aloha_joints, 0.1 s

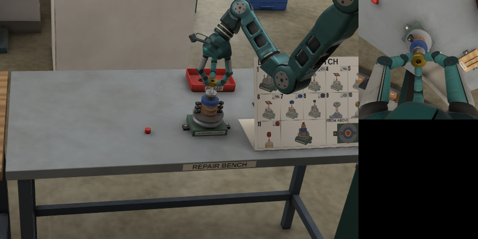R joints 16 18 106 42 -109 121, 476 -37 186, 0 0 -100, -45 -89 0, 28, tips 0 -22 152, 20 12 151, -19 11 152. Torso joints 825. Base. Camera -338 1473 1087, 44 -72 -53, -82 -57 9
[0.271, 0.322, 1.852, 0.734, -1.904, 2.116, 0.19, 0.000, -0.022, 0.152, 0.020, 0.012, 0.151, -0.019, 0.011, 0.152, 0.825, 0.000, 0.000, 0.000]

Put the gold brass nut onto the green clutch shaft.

[0.271, 0.319, 1.847, 0.732, -1.898, 2.111, 0.09, 0.000, 0.001, 0.140, -0.008, -0.002, 0.135, 0.010, -0.002, 0.135, 0.825, 0.000, 0.000, 0.000]
